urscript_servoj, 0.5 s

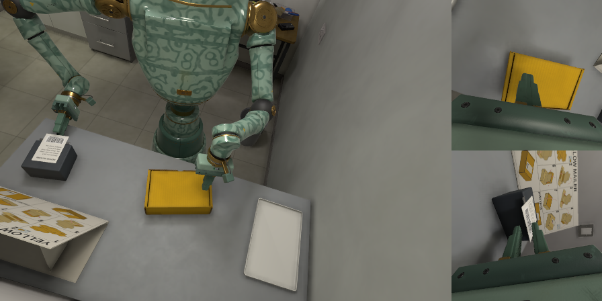R joints -23 78 -49 112 -55 -79 76, 304 -440 78, 97 -9 -21, 21 -1 98, 20. L joints 45 13 -39 90 73 -119 85, 533 87 143, 28 -16 -95, 2 -98 17, 0. Torso joints 435. Base. Camera 896 -11 901, -55 19 -82, 5 98 19
servoj([-0.4058, 1.3692, -0.8473, 1.9584, -0.9547, -1.3762, 1.3320]) # right
rq_move(208) # right
servoj([0.7903, 0.2193, -0.6825, 1.5708, 1.2807, -2.0759, 1.4784]) # left
rq_move(255) # left
set_torso([0.435])
set_base([0.000, 0.000, 0.0000])

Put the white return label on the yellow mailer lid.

servoj([-0.3684, 1.3560, -0.8332, 1.9448, -0.9459, -1.3227, 1.3015]) # right
servoj([0.7905, 0.2188, -0.6826, 1.5699, 1.2803, -2.0754, 1.4779]) # left
set_base([0.000, 0.000, -0.0001])
